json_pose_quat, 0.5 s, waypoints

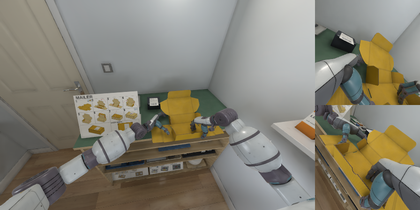R 561 -385 906, -7 -2 -100, 94 34 -7, 62, tips 22 16 153, 30 98 154, 6 98 154. L 678 -193 911, -13 -91 -40, -99 14 0, 119, tips 22 36 136, 30 -152 137, 6 -153 138. Base. Camera 151 -15 1529, 77 -14 -62, -18 -98 0
{"right": {"position": [0.561, -0.385, 0.906], "rotation": [0.022, -0.574, -0.818, 0.028], "gripper": 0.062, "thumb": [0.022, 0.016, 0.153], "index": [0.030, 0.098, 0.154], "middle": [0.006, 0.098, 0.154]}, "left": {"position": [0.678, -0.193, 0.911], "rotation": [0.412, 0.549, -0.633, 0.359], "gripper": 0.119, "thumb": [0.022, 0.036, 0.136], "index": [0.030, -0.152, 0.137], "middle": [0.006, -0.153, 0.138]}, "base": [0.000, 0.000, 0.000]}

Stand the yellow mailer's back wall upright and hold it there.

{"right": {"position": [0.559, -0.386, 0.901], "rotation": [0.027, -0.573, -0.818, 0.035], "gripper": 0.061, "thumb": [0.022, 0.017, 0.153]}, "left": {"position": [0.663, -0.217, 0.908], "rotation": [0.430, 0.511, -0.665, 0.334], "thumb": [0.022, 0.038, 0.136], "index": [0.030, -0.153, 0.138]}}
